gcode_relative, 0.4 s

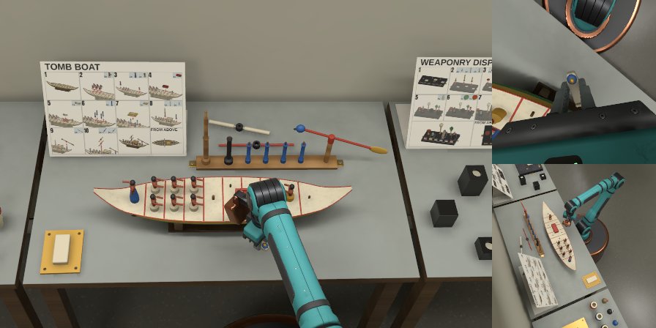R 279 19 90, 0 0 -100, -63 78 0, 20. Camera -588 331 1696, 57 -17 -81, -22 -97 5

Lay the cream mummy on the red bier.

G91 G1 X21.8 Y1.1 Z29.0 A0.1 B0.0 C-27.0 S0.1
